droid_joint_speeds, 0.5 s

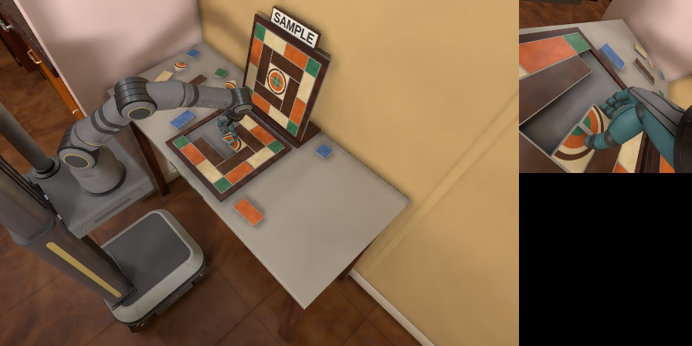R joints 41 43 24 81 8 67 -116, 485 -133 38, 2 -20 -98, 0 98 -20, 53, tips 14 6 105, 18 72 106, 3 72 106. Torso joints 505. Base. Camera 25 -777 960, 38 40 -83, 73 -68 1

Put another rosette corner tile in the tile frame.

[0.02, 0.07, 0.01, -0.07, 0.04, 0.05, -0.01, 0.35, 0.000, 0.002, 0.000, 0.000, 0.000, 0.000, 0.000, 0.000, 0.000, 0.000, 0.000, 0.000, 0.000]
